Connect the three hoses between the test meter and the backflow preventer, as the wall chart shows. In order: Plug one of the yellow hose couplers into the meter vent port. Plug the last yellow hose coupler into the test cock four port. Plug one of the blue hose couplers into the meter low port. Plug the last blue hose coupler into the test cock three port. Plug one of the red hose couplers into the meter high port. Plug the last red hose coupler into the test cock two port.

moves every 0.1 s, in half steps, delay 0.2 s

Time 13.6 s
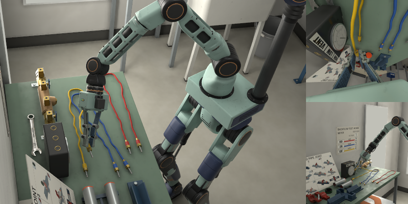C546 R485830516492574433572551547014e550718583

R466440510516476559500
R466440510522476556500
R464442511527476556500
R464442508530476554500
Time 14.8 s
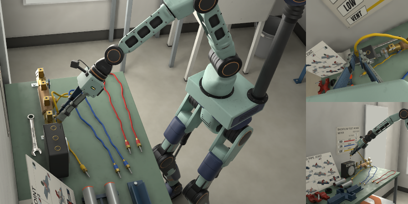C546 R461801520439571464469521593014e572705573

R492536512519494512500
R497532506511498506500
hold
R503500500
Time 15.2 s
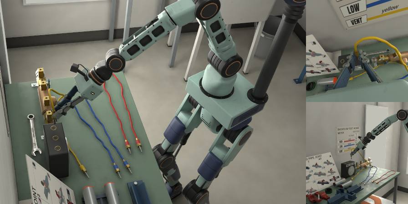C546 R458805523433569473463501593014e572707568

hold
hold
hold
hold
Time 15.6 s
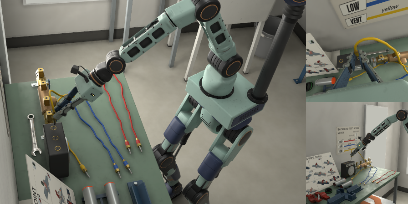C546 R458805523433569473463501593014e572707567

hold
hold
hold
hold
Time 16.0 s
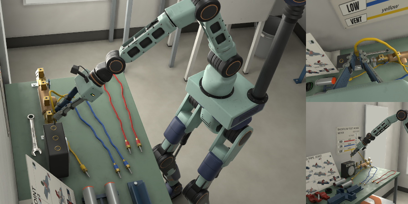C546 R458805523433570473463501593014e572707567

R499508499
R496516498
R497520500
R500518500
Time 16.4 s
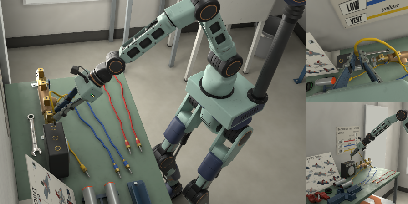C546 R458807523433570473463501593014e570707567

R497514500500498503500
R494514497
R496518498500500500500
R500518500
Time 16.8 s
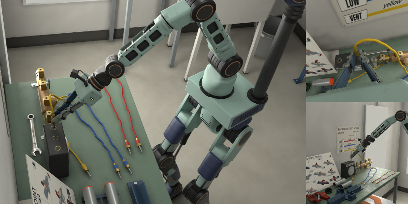C546 R457810523433569472462501593014e567709568

R500512500
hold
hold
R500522500
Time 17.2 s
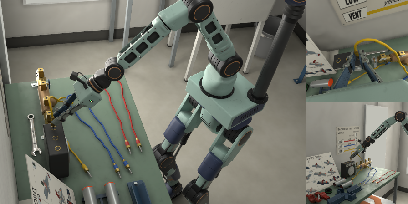C546 R457812523433568472463501593014e566709569

R500538500
R503554500
R501566499
R500574500
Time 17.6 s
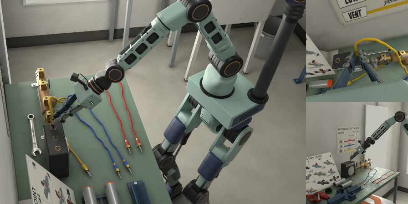C546 R457815523431567472463500593015e564711570

R501584501
R500586500
R492508497501500499500
hold
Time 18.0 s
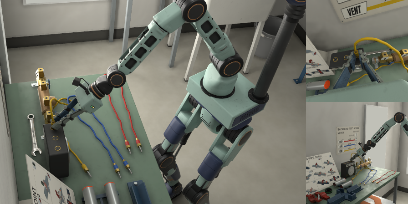C546 R457818523429565471463500593014e560712571

hold
R492508497
hold
hold
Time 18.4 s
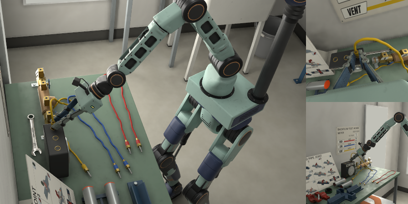C546 R457818522429565472463500593014e561712571

R494506497
R496506498
R497504500
hold
R497502500502500493500
R497498500503500489500
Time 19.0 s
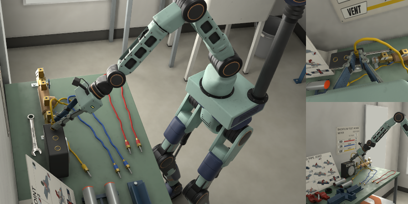C546 R457818522429565472463500593014e561712571

R499498499
hold
hold
R497502500500500500520
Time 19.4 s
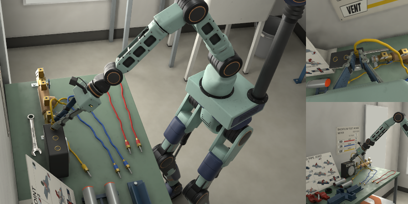C546 R457818522433569473463500593014e563712568

R497504500
hold
hold
hold
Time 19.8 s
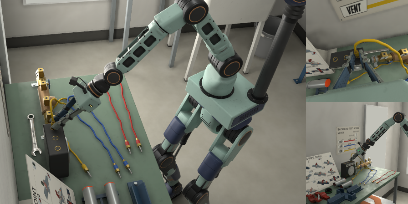C546 R457818522433569473463500593028e562712568

hold
hold
hold
R528486510497502500500
R553474517492504497500
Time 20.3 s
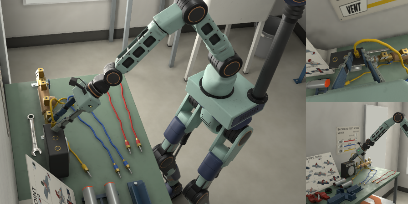C546 R456818522433569473463500593034e562712568

R569476507478508488500
R567494490466514477500
R558510474459520470500
R548518461456522467500
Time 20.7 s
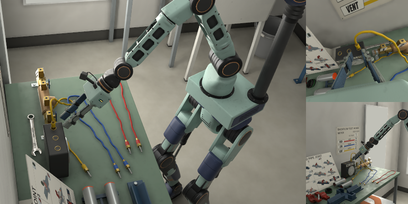C546 R470815524437570467470517594034e568706579

R540524455455522463500
R535526455455524463500
R533526453458524460500
R535526455461524457500
